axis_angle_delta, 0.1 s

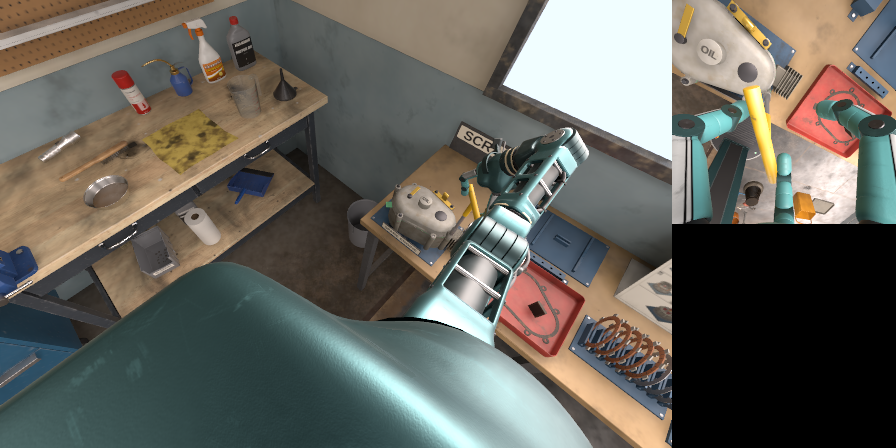R 667 90 286, 11 -5 -99, 7 -100 6, 77, tips 0 -47 152, 40 23 152, -40 23 153. Base. Camera 78 49 889, 36 37 -86, 72 -69 0

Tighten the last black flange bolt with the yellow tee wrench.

position: -0.3 -0.5 0.0; rotation: 0.00 0.00 -1.00 15.0; gripper: 7.7; thumb: 0.0 0.0 0.0; index: 0.0 0.0 0.0; middle: 0.0 0.0 0.0
base: 0.0 0.0 0.0
